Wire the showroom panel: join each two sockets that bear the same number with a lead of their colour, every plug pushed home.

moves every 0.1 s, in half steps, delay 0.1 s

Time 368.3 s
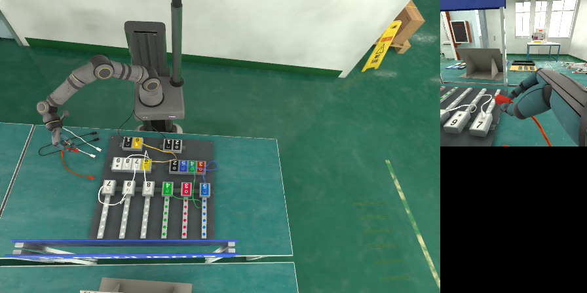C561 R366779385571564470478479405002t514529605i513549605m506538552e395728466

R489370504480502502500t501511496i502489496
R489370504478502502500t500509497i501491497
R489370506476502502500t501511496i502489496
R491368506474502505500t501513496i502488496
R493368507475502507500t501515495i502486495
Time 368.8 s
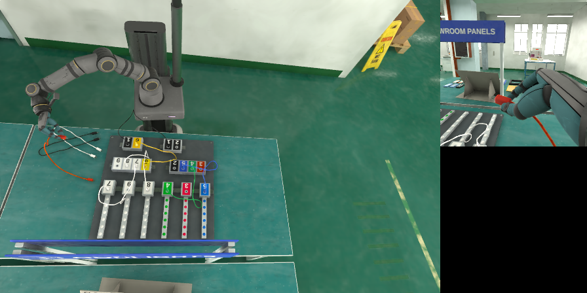C561 R363750386569559459477464410002t514529604i513549606m506538552e399721471

R495370507473502507500t501516494i503484494
R499370508471504507500t501517493i503482492
R505370507469504510500
R512370508469504510500
R518370509470504512500i503483493
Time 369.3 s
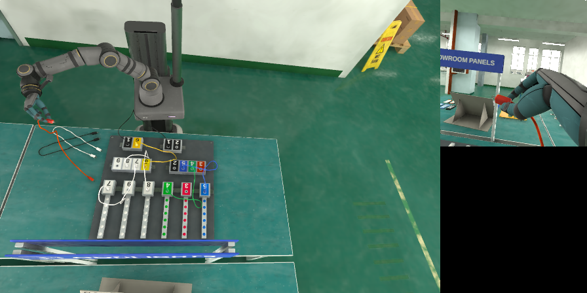C561 R363721388564554445478444420002t514529604i513549605m506538552e402717474

R524372510470502512500
R532374510468502512500
R541378511467502510500
R551380511467500510500
R559382511465500511500
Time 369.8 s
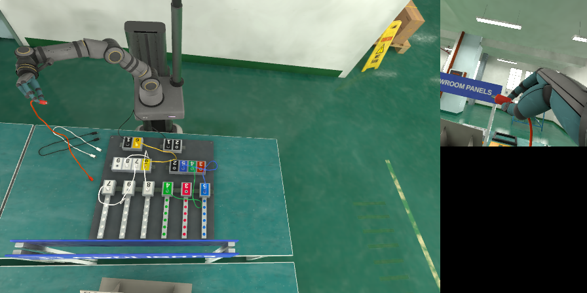C561 R368695390559546433482427434002t514529604i513549605m506538552e407713477

R565388512463498511500
R573394511461496511500
R581400509463492511500
R589406506465492511500
R596416504469490508500
